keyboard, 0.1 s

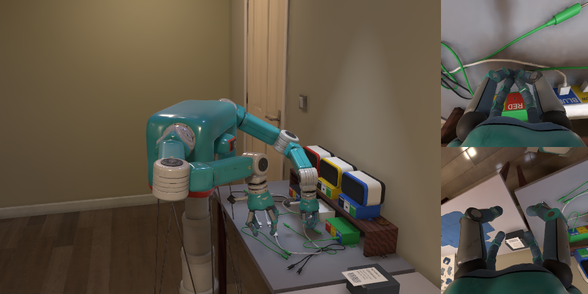R 131 601 1195, 16 99 -2, 82 -12 57, 55, tips 0 -34 123, 34 0 123, 0 34 123, -34 0 123. L 357 782 1577, 8 100 1, -73 6 69, 4, tips 0 9 124, 9 0 123, 0 -9 123, -9 0 124. Base. Camera 816, 0 27 96, 100 1 0

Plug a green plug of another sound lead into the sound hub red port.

L> d1 r1 e1 z2 thumb 0 4 0 index 4 0 0 middle 0 -4 0 ring -4 0 0
